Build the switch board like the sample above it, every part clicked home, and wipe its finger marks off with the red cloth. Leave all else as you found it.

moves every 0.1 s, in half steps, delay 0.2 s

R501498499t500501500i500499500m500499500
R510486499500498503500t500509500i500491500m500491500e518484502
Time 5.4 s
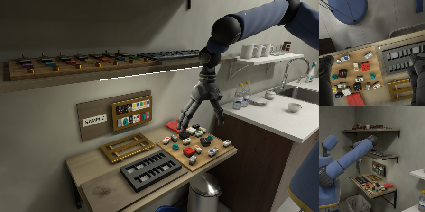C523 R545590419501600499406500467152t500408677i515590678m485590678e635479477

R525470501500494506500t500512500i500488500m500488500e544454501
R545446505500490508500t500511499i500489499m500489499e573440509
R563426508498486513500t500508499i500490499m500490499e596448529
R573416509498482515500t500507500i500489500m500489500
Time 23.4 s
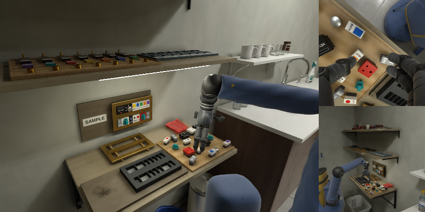C523 R554630449496600495469494405065t500456677i515543678m485543678e649555385

R500498500
hold
hold
hold
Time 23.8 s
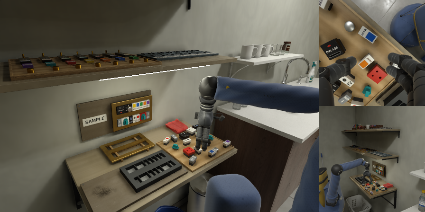C523 R556631451500600499470499405065t500456677i515543678m485543678e647554384

R496498497
R496498499
R496498499
hold
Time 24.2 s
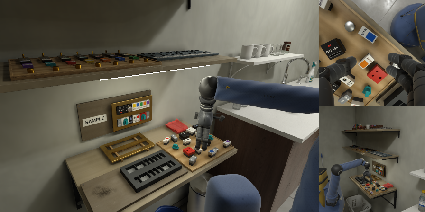C523 R556631451500600499470499405065t500456677i515543678m485543678e647554384

hold
R490496485500504500500t500498500i500501500m500501500
R478494469502508500500t500496500i500504500m500504500
R466496451502514500500
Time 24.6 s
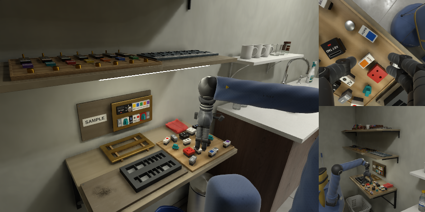C523 R556631451500600499469499405065t500456677i515543678m485543678e647554384

R456500438500520500500
R458508440500520500500
R464514451500516500500
R477514465500510500500e507508511
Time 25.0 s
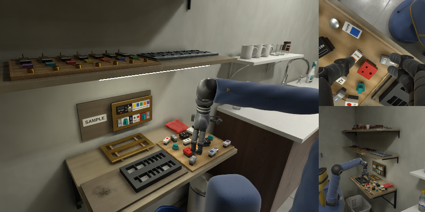C523 R548631441500600500459500409072t500452677i515546678m485546678e647555385

R485510478498506502500e505506509
R491504489
R497500495
R498498498500500500500
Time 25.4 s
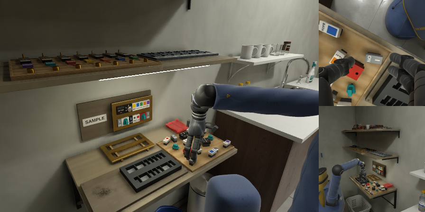C523 R544634434500600500452500412072t500452677i515547678m485547678e648555387

hold
R498500498t500504500i500496500m500496500
R498512498t500512500i500488500m500488500
R498526500t500512500i500488500m500488500
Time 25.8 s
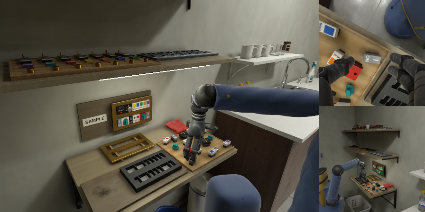C523 R544634434500600500452500412072t500452677i515547678m485547678e648556387

R500532500t500512500i500488500m500488500
R498528498t500505499i500497499m500497499
R498520498t500516495i500488497m500488497
R498512498t500503499i500498500m500498500
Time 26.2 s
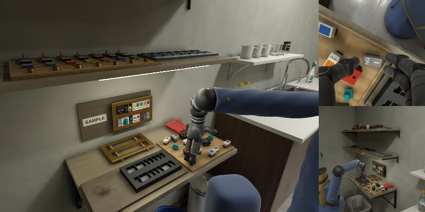C523 R544640435500600500452500412046t500465677i515534678m485534678e650558392

R498504498t500514496i500489498m500489498
Rt500524491i500483495m500479494
Rt500527490i500481494m500476493
Rt500523492i500489497
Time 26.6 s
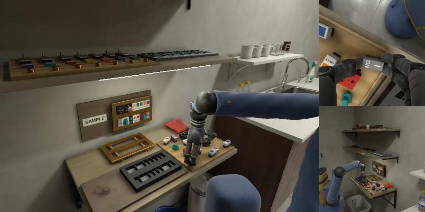C523 R544642435500600500452500412034t500472675i515526676m485532677e650559393

Rt500517495i500501501m500479495
Rt500511497i500508503m500483496
Rt500506499i500510504m500487498
Rt500503499i500512503m500489498
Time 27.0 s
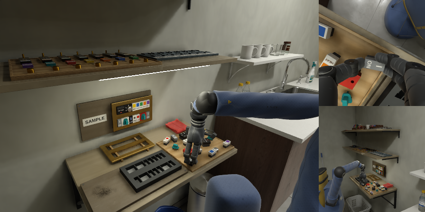C523 R544642435500600500452500412027t500475675i515516674m485534678e651559393

R493496495500510498500t500501500m500491498
R487488494500524498500t500501500i500504501m500492499
R477478491500540500500t500501500m500493499e482492500
R471470488500556500500t500503499i500498500m500491498e476482483
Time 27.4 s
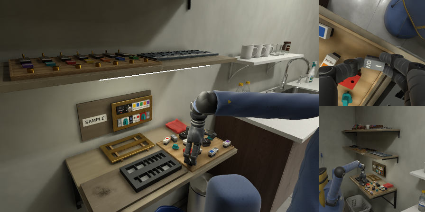C523 R543642434500600500448500415035t500472676i515527677m485533678e649559393

R466470485500566500500e469478474
R462472485500572500500m500493498e469486488
R464476485500572500500i500500499m500494499e473494504
R463480487500572500500t500503499i500501500e473488492
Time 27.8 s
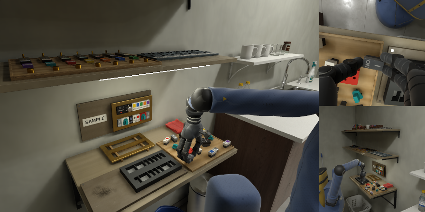C523 R537636432500600500417500444036t500471676i515526677m485532678e642555390

R462486485500574500500e475490495
R460488482500576500500t500504499m500493498e476498513
R461494487500574502500t500505499i500499500m500492498e478500511
R463496487500572502500e478496501
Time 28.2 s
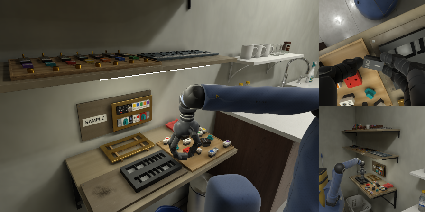C523 R529633429501600500400501496036t500470676i515527677m485532678e635553390

R464496483500570500500e479500509
R466496485500566500500e480506526
R471498490500558502500m500493499e484508528
R477498491500546502500t500504499m500494499
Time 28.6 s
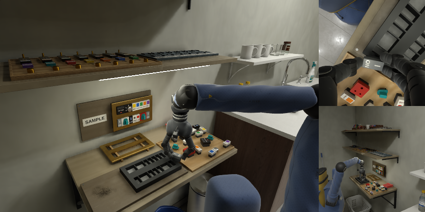C523 R522632426501600500412501547036t500471676i515526677m485532678e630552392

R483500492500530500500t500503499i500501500e491502509
R489500494500518500500e494496497
R495498495m500494499e501498496
hold
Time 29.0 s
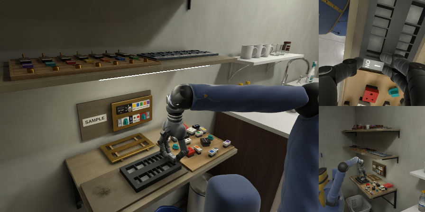C523 R517633425500600500430500571036t500471676i515526677m485532678e627552393

R498498498500500500500t500504499m500493498
Ri500499500
R498498498
R502500498502496500500t500505499
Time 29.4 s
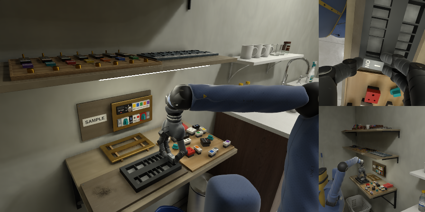C523 R517633425500600500431500573036t500470676i515527677m485532678e627552393

R504502499502492500500
R502504498500494500500
R498504498
R498504500t500504499m500494499
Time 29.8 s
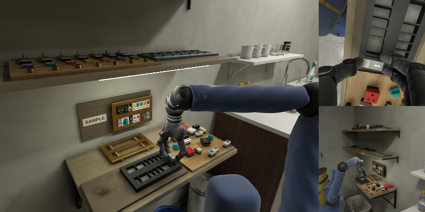C523 R518633425500600500429500570036t500471676i515526677m485532678e628553393

R498504498t500503499i500501500
R498504498
Rt500503500m500494499
hold
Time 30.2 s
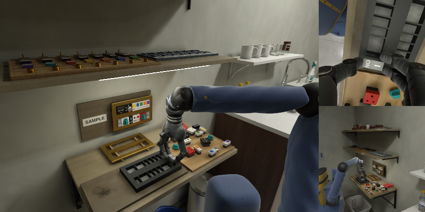C523 R518634425500600500429500570036t500470676i515526677m485532678e628553395

Rt500504499i500499500m500493498
Rt500504499i500501500m500494499
R496498497499500496500t500503499m500495499
R494498497497502494500t500502499m500496499
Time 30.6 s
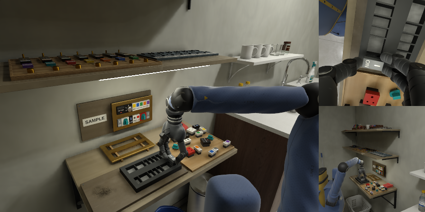C523 R518635425500600500429500570036t500470677i515527677m485532678e628553395

Ri500501500
R498500498
R502502498t500505499i500499500m500494499
R500502498t500507498i500497499m500492498
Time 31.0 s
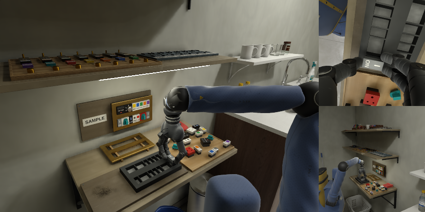C523 R517635425503600498429503571038t500470676i515528677m485532678e625552394

R498502498t500508498i500496499m500491498
R499502496t500507498
Rt500505499i500499500m500493498
R498500498t500504499i500501500
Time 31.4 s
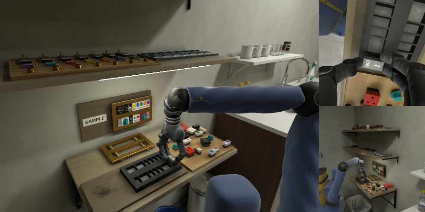C523 R517636425503600499429503571035t500471676i515525677m485532678e625553394

Rt500503500i500502501m500494499
Rm500495499
Rt500506498i500499500m500492498
Rt500517494i500490497m500483495
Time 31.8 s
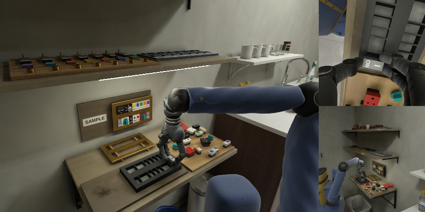C523 R517636425503600499429503571036t500470677i515526677m485532678e625553395

Rt500530487i500480493m500473491
R499502496505500505500t500534484i500477491m500468488
R499508496509500509500i500486494m500466487
R498512498507500507500t500532485i500494498m500463486
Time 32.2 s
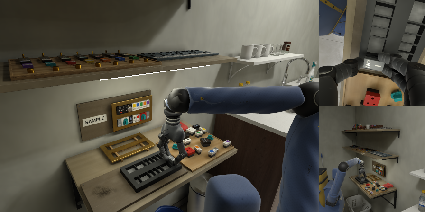C523 R517636425503600499429503571027t500474675i515515674m485532678e627553395

R496514499503500504500t500531487i500497500m500464487
R494512499t500530487i500498500
hold
Ri500492497m500469490
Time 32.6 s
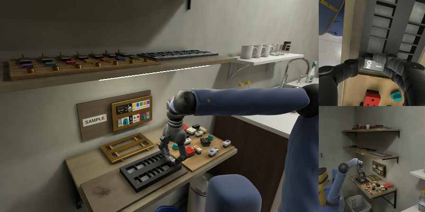C523 R518637425498600503429497570025t500475675i515512673m485533678e631555398

Rt500529488
Rt500522492i500495498m500477494
R496504499t500508498i500499500m500492499
R496500501t500499500i500501500m500501500
R496498501t500498500i500503500m500502500
R496500499500500502500t500498499i500504500m500503499
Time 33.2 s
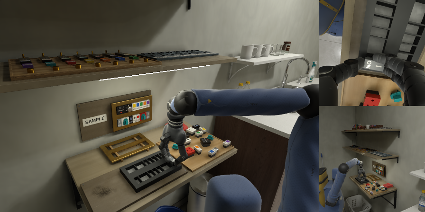C523 R518637425498600503429497570026t500474675i515511673m485533679e631555397

R498500498t500497500i500506501m500504500e510502501
R500496498t500492501i500519504m500506500
R499480496t500491502i500519504m500504500
R498466498t500494502i500516504m500500499
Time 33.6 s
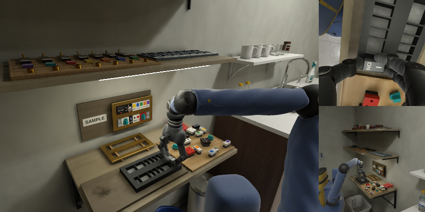C523 R517637425497600503429496570034t500470675i515516673m485537678e631555397

R496462501502502502500t500498501i500508502m500496500
R491468507504502503500i500504501
R483480522504502503500
R473492535504504503500m500499500e479498505
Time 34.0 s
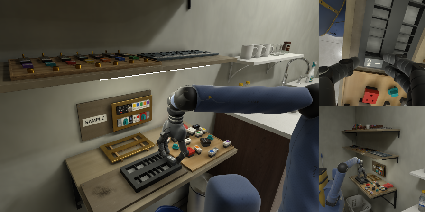C523 R517631425496600503430495571050t500463677i515534678m485538678e631553394

R473502535504504503500i500501500
R479504523t500499500
R488502511
hold
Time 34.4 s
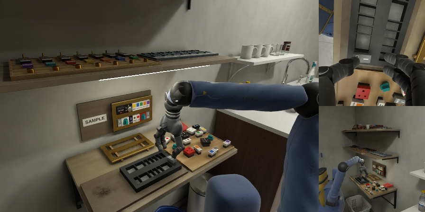C523 R512630432495600506431492572050t500463677i515535678m485536678e626553395

hold
hold
R498502498
R498506498502502502500
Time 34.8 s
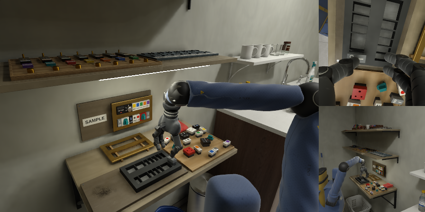C523 R511630433494600506431492572051t500462677i515536678m485536678e626553396

R498510498
R498512498
R496516497
R496520499
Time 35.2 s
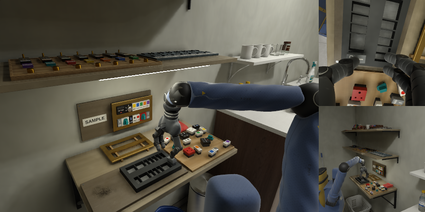C523 R511632433493600506432491573051t500463676i515536678m485536678e627554397

R498522500
R498522500
R498526502502500500500
R496530501
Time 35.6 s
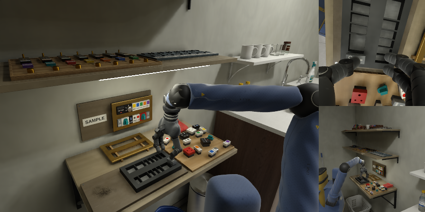C523 R511634433494600506432492573048t500465675i515536678m485536678e626555399

R496532501t500494503e512512518
R495534503t500494503
R496534503t500493504
R496534503
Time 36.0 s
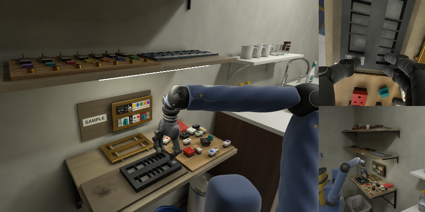C523 R511635433496600505432494573047t500466674i515536678m485536678e625555399

Rt500492504
Rt500491505
R498530502t500486505i500505500m500505500
R498514500504500503500t500476504i500512500m500512500
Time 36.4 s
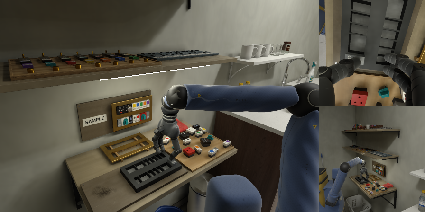C523 R511635433496600503432495573048t500465674i515536678m485536678e624554399

R498498498502502500500t500474503m500511500
R501490496500502500500t500472502
R507486495500498500500t500479500
R517488508500492500500t500503499
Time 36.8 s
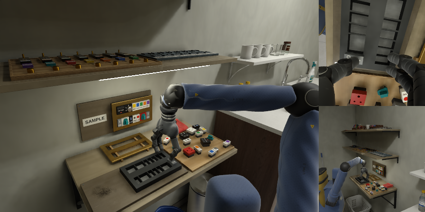C523 R510635434498600502432498573076t500447678i515546678m485546678e621554398

R530494520502484500500t500512499e526498489
R551498537502474500500t500513499e538498485
R570500550500464500500e545500482
R581500559500458498500t500503499e545500480
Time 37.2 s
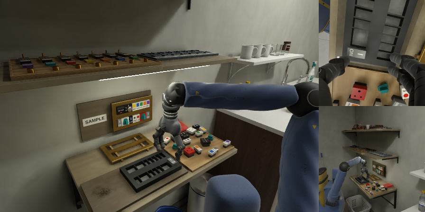C523 R516633437498600502426498567079t500446677i515547678m485547678e626553395

R588500564500454498500e540498475
R592500567500452498500e534496474
R594500569500452498500e526496473
R590500567503452496500
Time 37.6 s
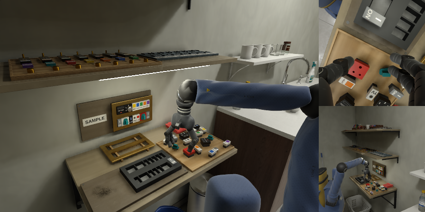C523 R534634450498600500408498540074t500451676i515547678m485547678e636553390

R586498564503454496500
R581498559503458496500e503492478
R573498554503462496500e505498493
R559498542503470496500e511508512
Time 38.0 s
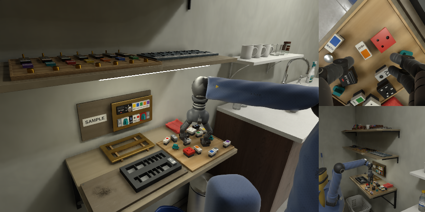C523 R553634465498600499400498506074t500451676i515547678m485547678e639552385

R546500532503476496500e508508513
R529500522503484496500e501502504
R515498512502490498500e498498500
R505498505e498500502
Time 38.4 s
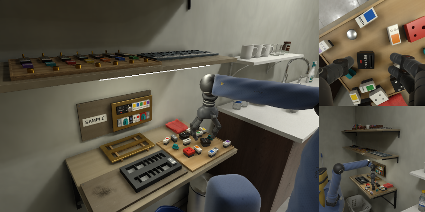C523 R566634474499600500401499485074t500451676i515547678m485547678e641553387

hold
hold
hold
R498512498t500508500i500492500m500492500
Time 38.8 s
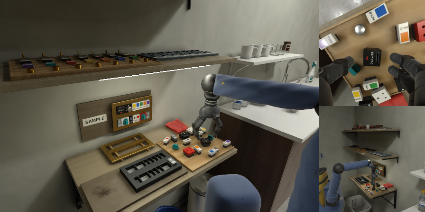C523 R567634475500600500402500482074t500451676i515547678m485547678e641553386

R498526498500498498500t500512500i500488500m500488500
R500532500t500512500i500488500m500488500
R498528498t500512500i500488500m500488500
R498520498t500502500i500499500m500498500
